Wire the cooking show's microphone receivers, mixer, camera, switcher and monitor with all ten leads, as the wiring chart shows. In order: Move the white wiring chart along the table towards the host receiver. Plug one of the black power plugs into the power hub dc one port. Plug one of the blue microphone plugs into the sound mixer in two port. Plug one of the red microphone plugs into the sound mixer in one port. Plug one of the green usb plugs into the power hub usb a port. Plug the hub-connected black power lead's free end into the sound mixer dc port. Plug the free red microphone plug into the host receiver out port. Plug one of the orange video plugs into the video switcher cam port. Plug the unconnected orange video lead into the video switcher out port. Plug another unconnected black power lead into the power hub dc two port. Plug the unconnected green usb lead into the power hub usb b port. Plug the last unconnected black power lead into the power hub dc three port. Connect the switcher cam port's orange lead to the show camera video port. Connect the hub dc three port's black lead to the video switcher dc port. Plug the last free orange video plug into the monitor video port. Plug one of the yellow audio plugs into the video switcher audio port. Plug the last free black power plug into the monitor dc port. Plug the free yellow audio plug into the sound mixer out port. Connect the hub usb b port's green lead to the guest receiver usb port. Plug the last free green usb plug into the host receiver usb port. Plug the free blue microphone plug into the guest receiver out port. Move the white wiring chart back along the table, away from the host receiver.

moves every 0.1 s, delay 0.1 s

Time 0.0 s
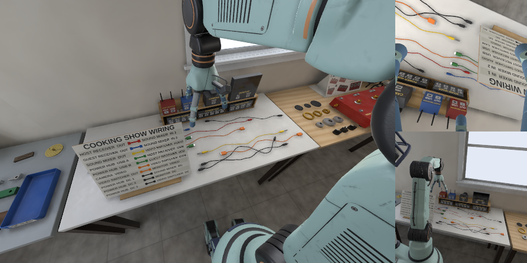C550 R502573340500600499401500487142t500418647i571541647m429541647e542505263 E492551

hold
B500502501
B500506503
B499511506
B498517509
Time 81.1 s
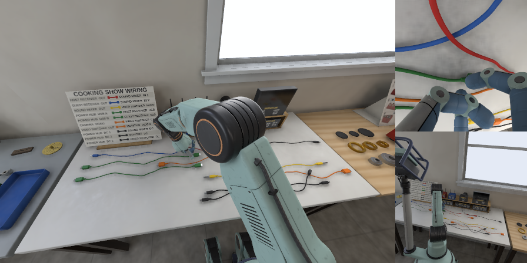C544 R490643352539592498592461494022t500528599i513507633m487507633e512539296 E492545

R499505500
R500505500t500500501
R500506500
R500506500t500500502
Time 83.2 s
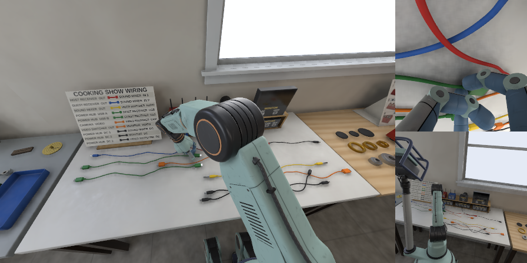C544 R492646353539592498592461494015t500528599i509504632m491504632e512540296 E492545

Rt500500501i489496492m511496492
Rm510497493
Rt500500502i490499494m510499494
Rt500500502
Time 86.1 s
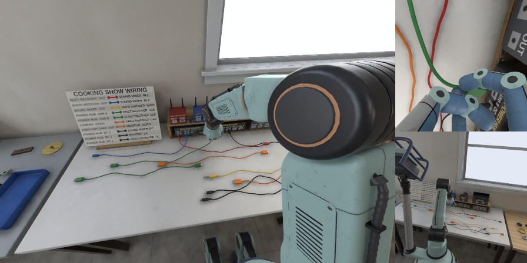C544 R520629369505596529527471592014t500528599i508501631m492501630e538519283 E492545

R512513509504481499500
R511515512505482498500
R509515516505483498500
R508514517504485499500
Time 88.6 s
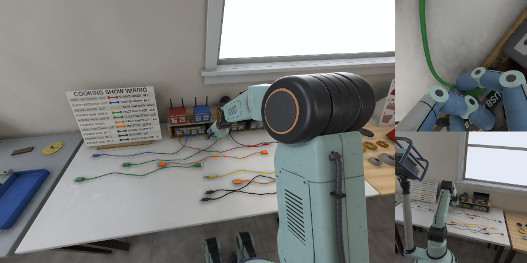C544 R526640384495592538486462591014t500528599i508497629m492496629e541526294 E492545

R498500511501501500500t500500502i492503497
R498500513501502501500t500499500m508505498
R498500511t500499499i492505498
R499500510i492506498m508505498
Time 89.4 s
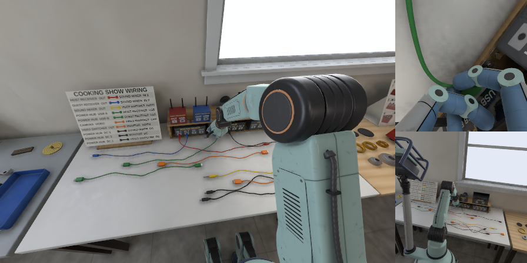C544 R526639385495592539488460591016t500528599i509494628m492495628e540527294 E492545

R501501492t500500502
R500501494t500500503i493499496m508502496
R500500496t500500502m508499495
Rt500500499i493498496
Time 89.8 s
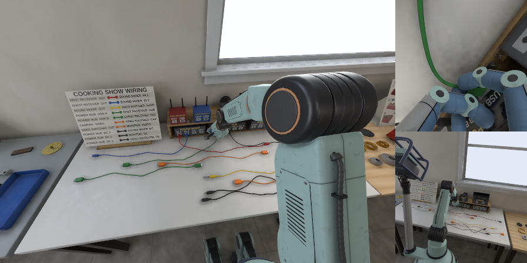C544 R526639383495592539488460591014t500528602i509499629m493500630e541526292 E492545

Rt500500497i493500496m508499495
Rt500490512i501505504m498505503
R500500497t500463531i505508504m494508503
R500500496t500464529i506509503m493509502
R500499496i504509502m494507501
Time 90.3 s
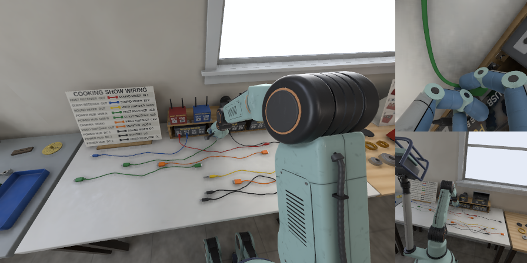C544 R527639382495592539488461591005t500508621i511504633m490505633e541525292 E492545

R501497496t500483508i500503500m497503500
R501489493499502500500t500487505i499500499m500501500
R503481490498505500500t500489504i499498499m502498499
R510478483497510501500t500497501
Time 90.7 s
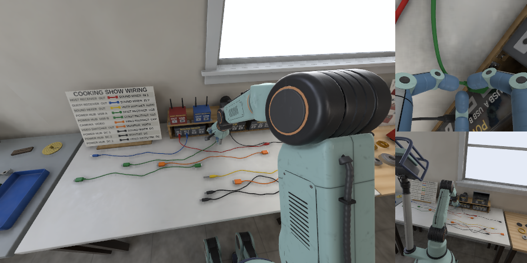C544 R527636380496592539490461592017t500484633i513509633m486510633e541522288 E492545

R521481478496515502500t500502500i499499500
R535487484496517502500t500504499m501499500
R545492495496517501500t500503499
R551496501496517501500t500502499m500499500
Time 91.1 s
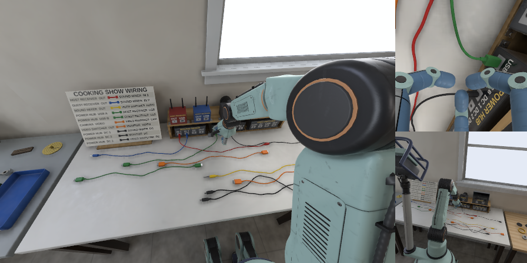C544 R539629373501594534512466593014t500484633i513508633m487508632e545517282 E492545

R552497502496517501500
R551499502496517500500
R551500502497517500500
R551500502498517499500
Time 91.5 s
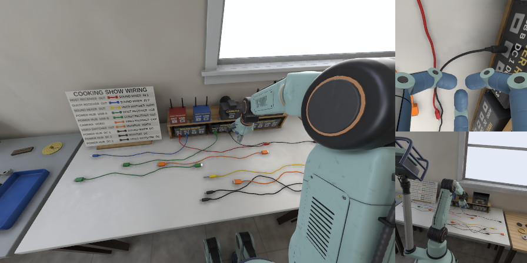C544 R561628373508596527536472589013t500486633i512507633m487507633e551519284 E492545

R551499501498517499500
R551500502498517499500
R552500502498517499500
R552500502498517498500
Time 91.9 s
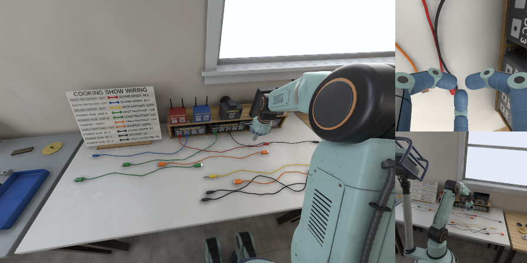C544 R584628373514597522558474577013t500486633i512507633m487507633e558522288 E492545

R551500502499517498500
R551500502500517498500
R551500502500517498500
R551500502500517497500
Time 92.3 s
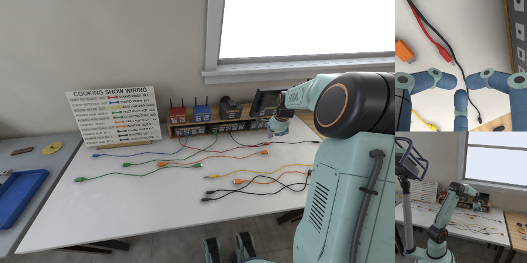C544 R607628374521597515575474560013t500486633i512507633m487507633e566527293 E492545

R552500503500517497500
R552500503500517497500
R552501502501517497500
R551501502502517496500
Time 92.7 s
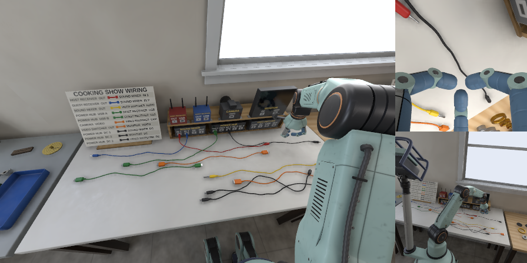C544 R630628374527596509588472539013t500486633i512507633m487507633e576535299 E492545

R551502502501517496500
R551505503501517496500
R551510503502517495500
R547516503503516495500
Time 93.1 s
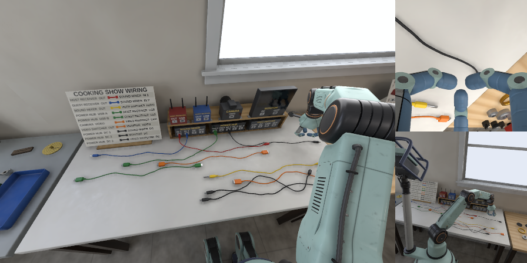C544 R653629375534594502593467514013t500486633i512507633m487507633e587549304 E492545

R540520502503514495500
R526522501502510496500
R511521501501506497500
R503512501
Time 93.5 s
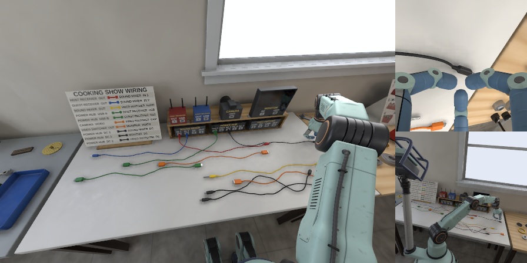C544 R668638375538592498592461496013t500486633i512507633m487507633e594561308 E492545

R500504501
R500501500500500500500
hold
hold
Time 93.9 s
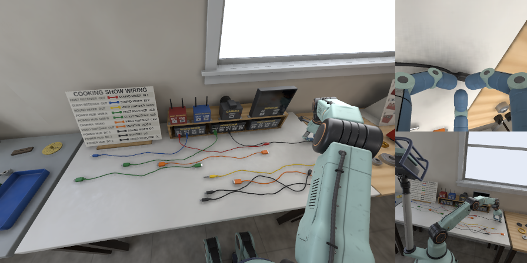C544 R668640375539592497592461495013t500486633i512507633m487507633e594562308 E492545

Rt500506504
Rt500509503
Rt500515494
Rt500517490
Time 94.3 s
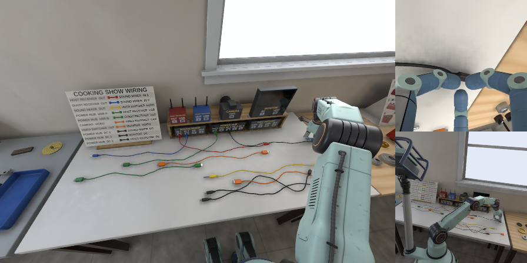C544 R668640375539592498592461495007t500495634i512507633m487507633e594562308 E492545

Rt500517489
Rt500515488
Rt500514487
Rt500513486
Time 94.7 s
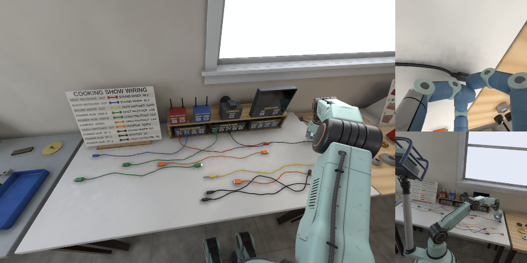C544 R668640375539592498592461495013t500514619i513508633m487507633e594562308 E492545

Rt500512485
Rt500510486
hold
hold
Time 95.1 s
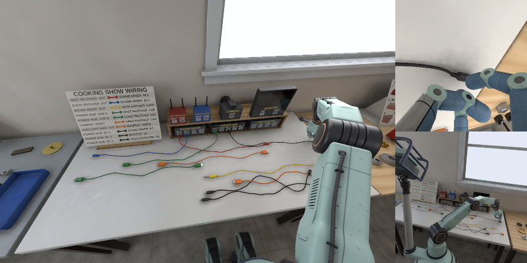C544 R668640375539592498592461495022t500527603i512508633m487507633e594562308 E492545

R499501500
R497502500500501500500
R496503500
R496504500501501500500t500500501
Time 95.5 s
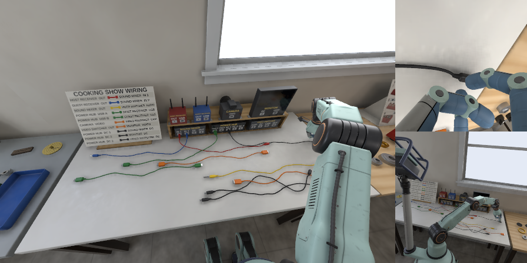C544 R667641375539592497592461494022t500528601i512508633m487507633e594562308 E492545

R496504500501502500500
R496504499t500499498
R497504500500501501500t500499497
R498505500
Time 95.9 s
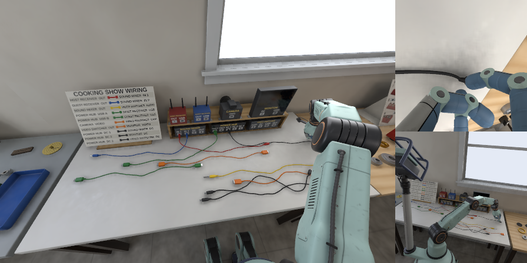C544 R665643375539592497592461492022t500528600i512508633m487507633e593561308 E492545

R500506500
R500506500
R500506500t500500501
R500505500
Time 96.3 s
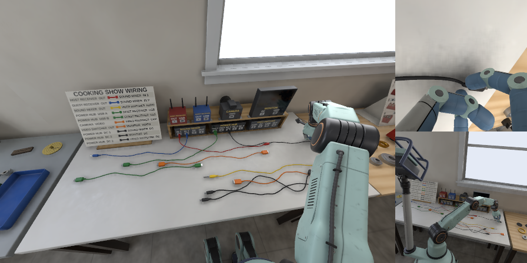C544 R665645375539592497592461492022t500527599i512508633m487507633e593562309 E492545

R500505500t500501502
R500506500t500501502
R500500500
Rt500500498
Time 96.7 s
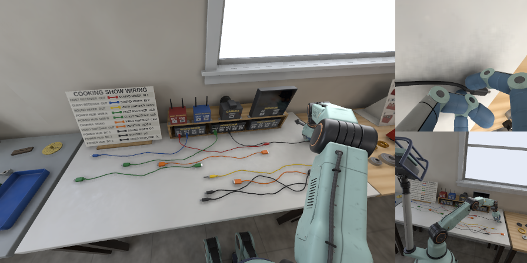C544 R665646375539592497592461492022t500528602i512508633m487507632e593563309 E492545

hold
Rt500499498
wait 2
R501500500t500500501
R504499499
R508499499t500501502
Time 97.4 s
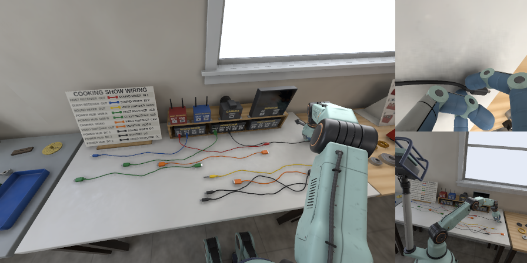C544 R666646375538592497592461492021t500528600i512508633m487507632e594563309 E492545

Rt500501502
R502500500
Rt500499498
hold
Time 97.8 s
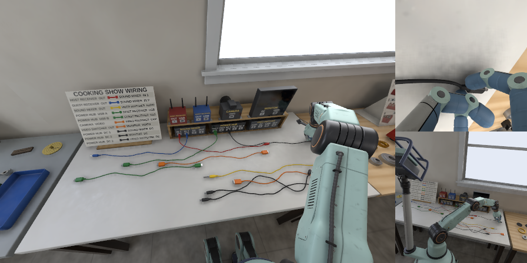C544 R668646375538592497592461492022t500528600i512507633m487507632e595564309 E492545

hold
Ri496497501m505498501
Ri494496501m506497501
Ri491494494m509495495
Rt500501501i490494491m510494491
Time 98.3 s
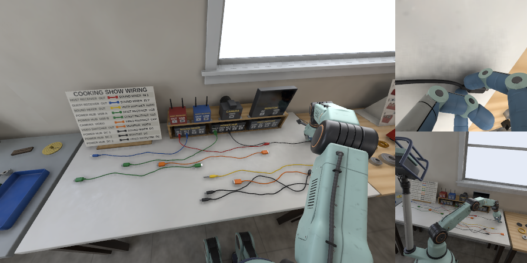C544 R668646375539592497592461492017t500527599i509505634m490505634e595564309 E492545

Rt500501502i490495492m510495492
Ri491498495m509498495
Ri491500496m509500496
Rt500499499
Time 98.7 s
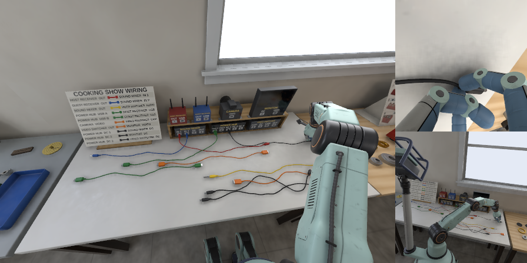C544 R668646375538592497592461492014t500528601i508501631m491501631e595564309 E492545

Rt500499498
hold
hold
R497488500500497501500
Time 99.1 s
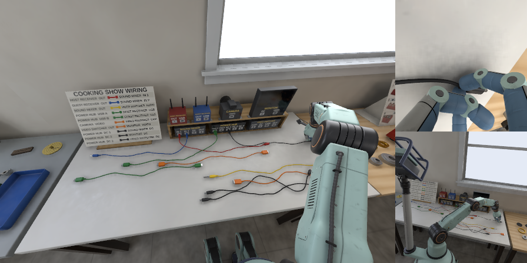C544 R668646375538592497592461492014t500527599i508502632m491502632e595564309 E492545

R492475499499494502500
R480469498498491502500
R467470497498488503500
R457475496498487504500
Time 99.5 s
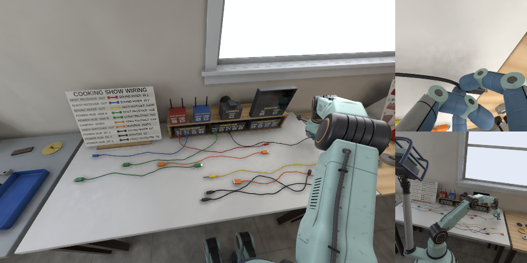C544 R659634375536593500593464505013t500527599i508502632m491502632e589552305 E492545

R452482495498487504500
R450489495498486503500
R449493494498486503500
R449495494498487504500
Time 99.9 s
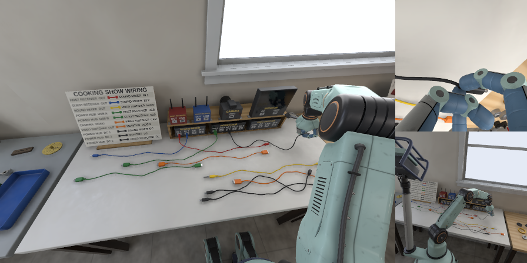C544 R637628373531595505591468525013t500527599i508502632m491502632e577536299 E492545

R449497493499486504500
R450499493499486503500
R449500492499486503500
R449500493499486503500
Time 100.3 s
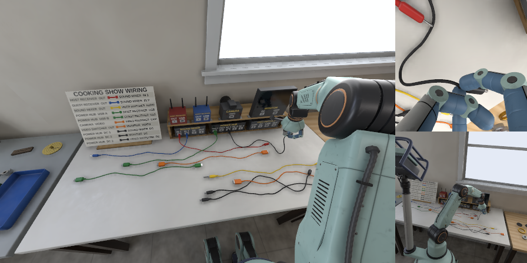C544 R614628370526596510585473545013t500527599i508502632m491502632e566527293 E492545

R450500493499487502500
R450500492500487502500
R449500493500486502500
R449500493500486502500
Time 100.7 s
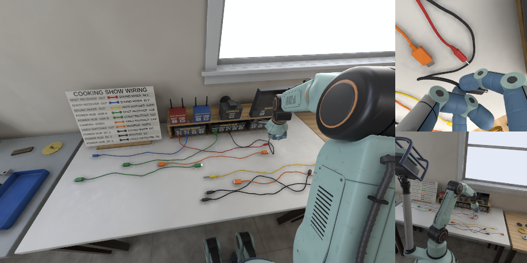C544 R592628367521597515574474562013t500527599i508502632m491502632e558521286 E492545

R450500493500486502500
R450500493500486502500
R450500493501486502500
R450500492501486502500
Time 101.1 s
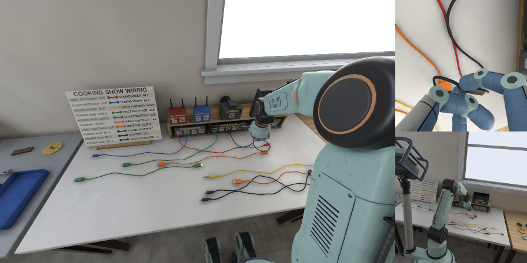C544 R569628364516597520560475576013t500527599i508502632m491502632e551517281 E492545

R450500493501486501500
R450500493501486501500
R449500493501486501500
R450501493501487501500
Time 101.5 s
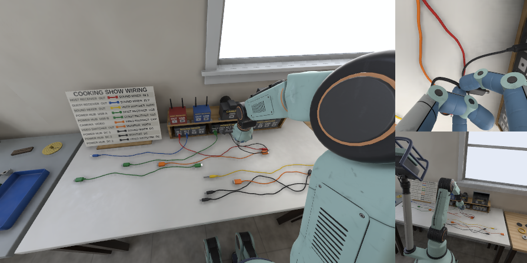C544 R547628361510596524542474587013t500527599i508502632m491502632e546514276 E492545

R450501494502487501500
R449501495502486501500
R450502497502486500500
R450504500503485500500
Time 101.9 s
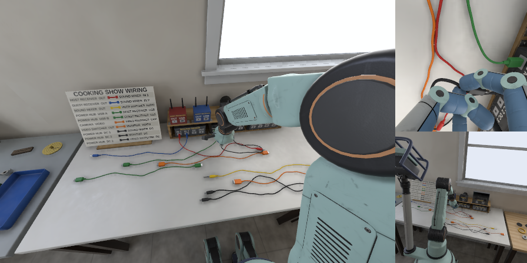C544 R524628359505596529524471593013t500527599i508502632m491502632e541514275 E492545

R450506504503485500500
R451509509503486500500
R454512515503486500500
R462515522503487499500
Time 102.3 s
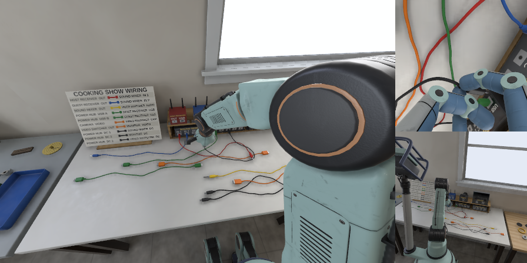C544 R503632363499594534503466594013t500527599i508502632m491502632e534519281 E492545

R471517527504488499500
R484514525503490500500
R496510520502494500500
R502505512
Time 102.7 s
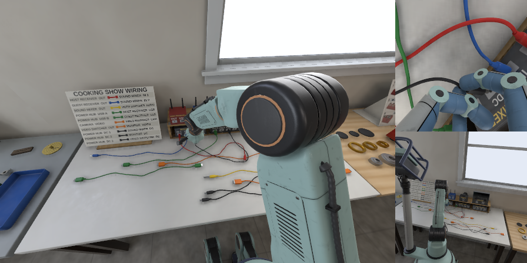C544 R495638374496593536489463592013t500527599i508502632m491502632e529526290 E492545

hold
hold
hold
R501500501497500500500
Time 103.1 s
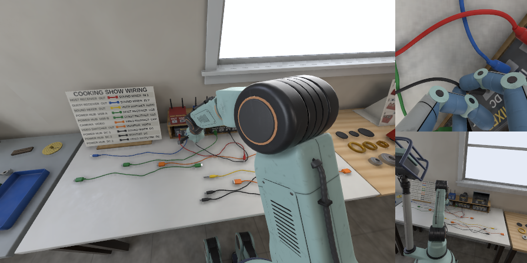C544 R495639375496593537489463592013t500527599i508502632m491502632e529526290 E492545

R500500502494501499500
R501501504
R501502505
R502503504
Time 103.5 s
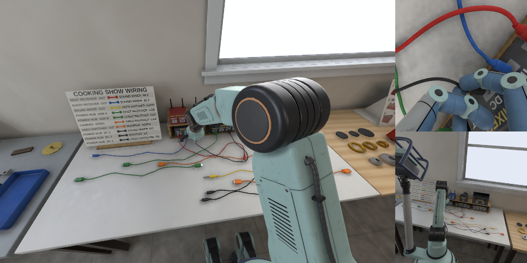C544 R496639376497595532489468594013t500527599i508502632m491502632e528528292 E492545

R502502504
R500501504
R499500503
R499499502
